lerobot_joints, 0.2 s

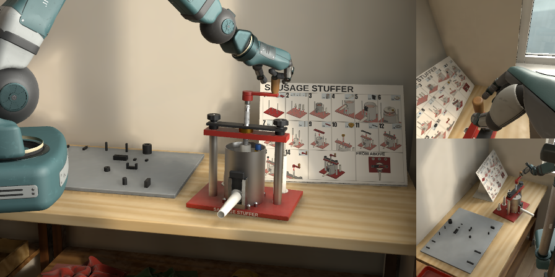R joints -23 20 110 -7 60, 635 278 1180, 26 67 -70, 93 -36 0, 20, tips 15 23 124, 15 72 126, 6 43 74. Torso joints 730. Base. Camera 202 -1048 1391, 20 95 -25, 98 -20 1
{"j1.pos": -22.5, "j2.pos": 20.4, "j3.pos": 110.5, "j4.pos": -7.0, "j5.pos": 59.9, "grip.pos": 21, "thumb_x.pos": 15.0, "thumb_y.pos": 22.6, "thumb_z.pos": 124.4, "index_x.pos": 15.1, "index_y.pos": 71.7, "index_z.pos": 125.6, "middle_x.pos": 6.0, "middle_y.pos": 43.4, "middle_z.pos": 73.9, "t1.pos": 730.0, "forward.pos": 0.0, "left.pos": 0.0, "turn_left.pos": 0.0}

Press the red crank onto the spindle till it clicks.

{"j1.pos": -22.1, "j2.pos": 18.2, "j3.pos": 110.8, "j4.pos": -5.1, "j5.pos": 59.6, "grip.pos": 19, "thumb_x.pos": 15.1, "thumb_y.pos": 25.1, "thumb_z.pos": 124.4, "index_x.pos": 15.0, "index_y.pos": 68.6, "index_z.pos": 125.6, "middle_x.pos": 5.9, "middle_y.pos": 43.8, "middle_z.pos": 73.7, "t1.pos": 730.0, "forward.pos": -0.2, "left.pos": 0.0, "turn_left.pos": 0.0}
